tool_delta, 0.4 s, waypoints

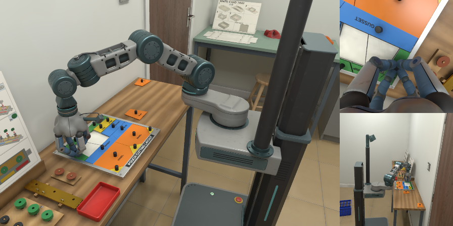R -308 605 708, 0 100 0, -68 0 -73, 6, tips 0 -12 157, 12 0 157, 0 14 157, -13 0 157. Base. Camera 634, 2 53 85, 100 -3 0

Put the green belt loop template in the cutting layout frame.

R501502498500500500507t500495501i505500500m500505500r495500500 B500500500
